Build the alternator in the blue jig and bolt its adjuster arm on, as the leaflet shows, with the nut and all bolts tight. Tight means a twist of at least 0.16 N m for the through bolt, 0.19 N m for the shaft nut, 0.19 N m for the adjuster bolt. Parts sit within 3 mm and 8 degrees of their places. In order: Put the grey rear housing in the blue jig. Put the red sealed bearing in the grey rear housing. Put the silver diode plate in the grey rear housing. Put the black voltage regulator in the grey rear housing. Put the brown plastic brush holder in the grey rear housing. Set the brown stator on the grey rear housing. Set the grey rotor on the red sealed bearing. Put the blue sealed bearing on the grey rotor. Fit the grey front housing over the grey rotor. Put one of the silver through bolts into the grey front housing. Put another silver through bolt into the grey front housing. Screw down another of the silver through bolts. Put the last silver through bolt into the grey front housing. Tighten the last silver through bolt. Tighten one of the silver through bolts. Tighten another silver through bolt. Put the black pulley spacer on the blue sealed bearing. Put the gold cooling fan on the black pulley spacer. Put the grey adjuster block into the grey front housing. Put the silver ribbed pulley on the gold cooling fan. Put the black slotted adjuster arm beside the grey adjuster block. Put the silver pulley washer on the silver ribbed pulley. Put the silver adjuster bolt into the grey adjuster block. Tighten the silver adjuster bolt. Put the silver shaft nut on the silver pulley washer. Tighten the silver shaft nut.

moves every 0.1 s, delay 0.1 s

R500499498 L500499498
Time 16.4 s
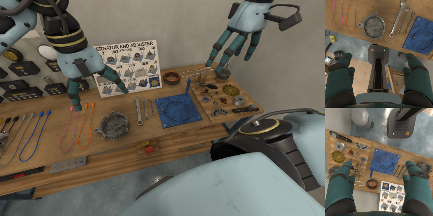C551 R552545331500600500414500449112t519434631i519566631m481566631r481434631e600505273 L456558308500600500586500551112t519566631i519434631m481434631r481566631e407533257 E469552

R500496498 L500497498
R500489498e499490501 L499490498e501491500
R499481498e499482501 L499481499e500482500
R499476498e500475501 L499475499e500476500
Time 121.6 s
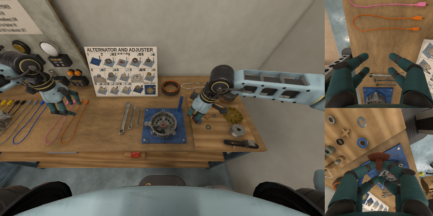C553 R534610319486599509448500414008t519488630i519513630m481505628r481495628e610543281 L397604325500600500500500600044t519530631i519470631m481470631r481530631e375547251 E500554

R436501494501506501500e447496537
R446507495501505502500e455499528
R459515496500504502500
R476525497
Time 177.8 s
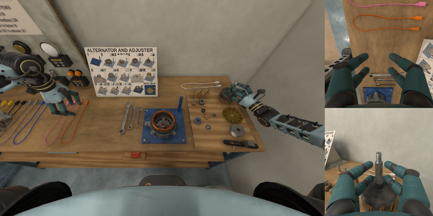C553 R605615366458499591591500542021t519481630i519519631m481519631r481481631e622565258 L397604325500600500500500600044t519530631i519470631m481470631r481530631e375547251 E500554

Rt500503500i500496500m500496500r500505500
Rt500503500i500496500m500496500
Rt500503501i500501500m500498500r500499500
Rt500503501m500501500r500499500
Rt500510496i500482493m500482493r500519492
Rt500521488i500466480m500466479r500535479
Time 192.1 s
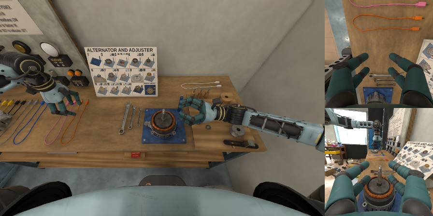C553 R522597316401500510510491599040t519472631i519528631m481528631r481472631e623563259 L397604325500600500500500600044t519530631i519470631m481470631r481530631e375547251 E500554

R491508478544479490500e494498514
R493512478547477490500e494496515
R495515478547475491500
R499518480547474491500
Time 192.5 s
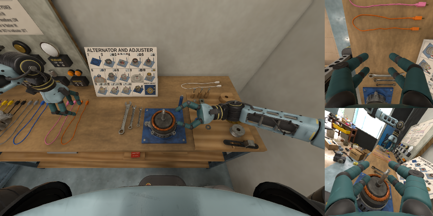C553 R518600309401511492487447584040t519472631i519528631m481528631r481472631e621562263 L397604325500600500500500600044t519530631i519470631m481470631r481530631e375547251 E500554

R501519482547473491500
R505521485546472492500
R508522488545470492500
R511523492544469492500
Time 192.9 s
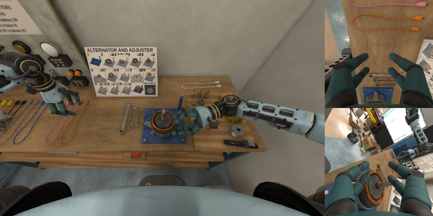C553 R518606302408530474462416538040t519472631i519528631m481528631r481472631e620562267 L397604325500600500500500600044t519530631i519470631m481470631r481530631e375547251 E500554

R514524496543468492500
R516524501541467492500
R519524505540465492500
R521522509539464491500
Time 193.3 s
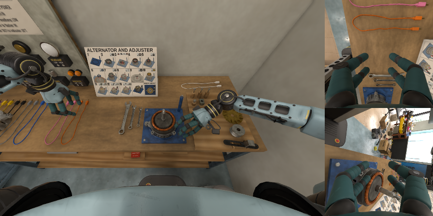C553 R523615300424553464451415478040t519472631i519528631m481528631r481472631e618561270 L397604325500600500500500600044t519530631i519470631m481470631r481530631e375547251 E500554

R524521512537464490500
R526519517536463489500e492491513
R528517521534462488500e492490513
R529513525533461487500e491488514
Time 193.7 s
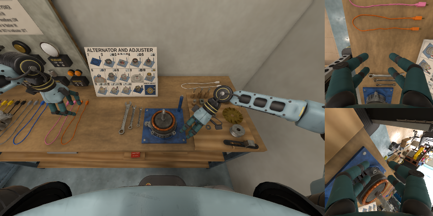C553 R531623304445576465464441428040t519472631i519528631m481528631r481472631e615559274 L397604325500600500500500600044t519530631i519470631m481470631r481530631e375547251 E500554

R530510529531461486500
R531505533529461484500
R532502535527462483500
R530498535525464483500
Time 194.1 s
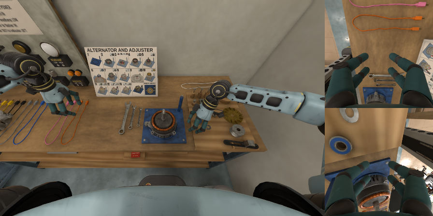C553 R541627314472593477497475403040t519472631i519528631m481528631r481472631e613556278 L397604325500600500500500600044t519530631i519470631m481470631r481530631e375547251 E500554

R526496533521468484500
R520495526516476486500
R514495518511484490500
R508496510506491494500
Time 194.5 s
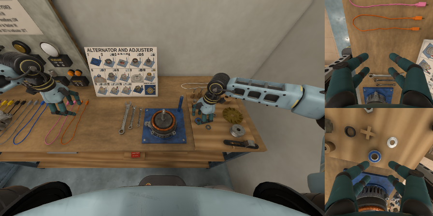C553 R551627325495600495531497405040t519472631i519528631m481528631r481472631e611553281 L397604325500600500500500600044t519530631i519470631m481470631r481530631e375547251 E500554

hold
hold
hold
hold
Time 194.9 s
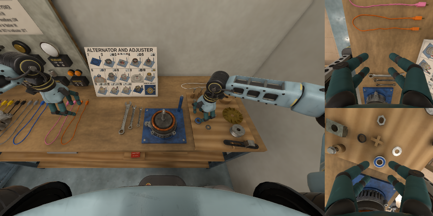C553 R553626328500600500538500408040t519472631i519528631m481528631r481472631e610552281 L397604325500600500500500600044t519530631i519470631m481470631r481530631e375547251 E500554

R500507498
R500514498
R501518499
R501516499
R501511499
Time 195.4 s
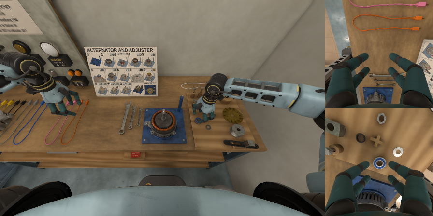C553 R553629328500600500538500408040t519472631i519528631m481528631r481472631e610553282 L397604325500600500500500600044t519530631i519470631m481470631r481530631e375547251 E500554

hold
hold
hold
hold
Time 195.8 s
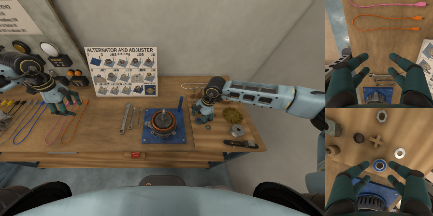C553 R553632328500600500538500408040t519472631i519528631m481528631r481472631e609554282 L397604325500600500500500600044t519530631i519470631m481470631r481530631e375547251 E500554

R501503498
R501506498
R501510498
R501513498
R501515499501501500500
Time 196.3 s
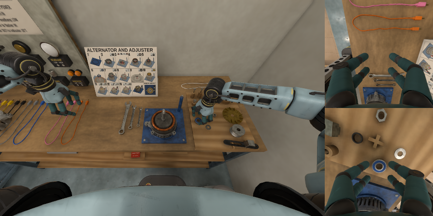C553 R553634328500600500538500408040t519472631i519528631m481528631r481472631e609555282 L397604325500600500500500600044t519530631i519470631m481470631r481530631e375547251 E500554

R501515499
R501512499
R501509499
hold
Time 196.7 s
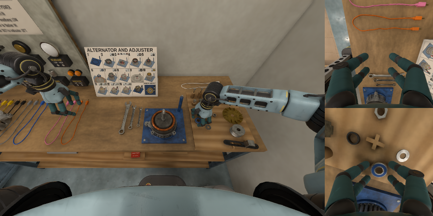C553 R553639328500600500538500407040t519472631i519528631m481528631r481472631e609557283 L397604325500600500500500600044t519530631i519470631m481470631r481530631e375547251 E500554

hold
hold
hold
Rt500506500i500495500m500495500r500509500
hold
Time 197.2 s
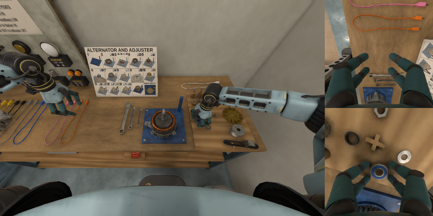C553 R553640328500600500537500407039t519472631i519528631m481528631r481472631e609557283 L397604325500600500500500600044t519530631i519470631m481470631r481530631e375547251 E500554

Rt500506500m500495500r500504500
Rt500505500i500496500m500495500r500504500
Ri500496500m500495500
Ri500496500m500495500
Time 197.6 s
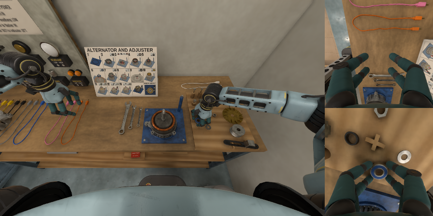C553 R553640328500600500537500407027t519480631i519523631m481522631r481479631e609557283 L397604325500600500500500600044t519530631i519470631m481470631r481530631e375547251 E500554

Rt500504499i500496499m500495499r500504499
Rt500508497i500491497m500490496r500510497
Rt500508497i500491497m500489496r500511496
Rt500505498i500494498m500491497r500507498
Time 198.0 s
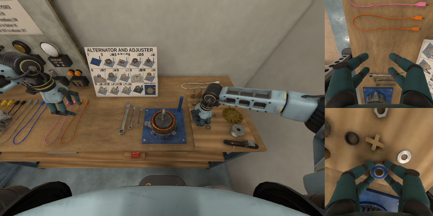C553 R553640328500600500537500407019t519483631i519518630m481520631r481482630e609557283 L397604325500600500500500600044t519530631i519470631m481470631r481530631e375547251 E500554

Ri500496499m500494498r500505498
Rt499502499i500497499m500495499r500503499
Ri500498499m500496499
Rr500503499
Ri500497499r500504499
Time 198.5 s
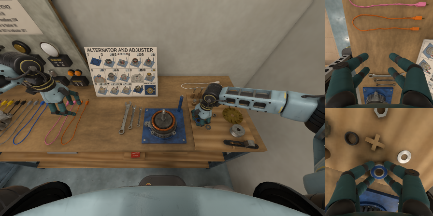C553 R553640328500600500537500407019t519483630i519518630m481519631r481483630e609557283 L397604325500600500500500600044t519530631i519470631m481470631r481530631e375547251 E500554

Rt500503499i500495499m500494498r500505498
R500499499t500504499m500493498r500506498
R500493499e500493501
R500484499
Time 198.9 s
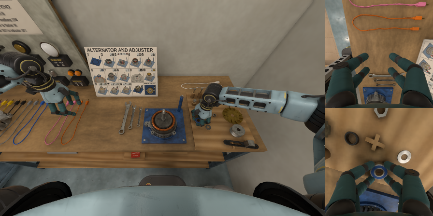C553 R553640328500600500537500407018t519484630i519518630m481519631r481483630e609557283 L397604325500600500500500600044t519530631i519470631m481470631r481530631e375547251 E500554

R501468499
R501453499
R501440499
R500432499
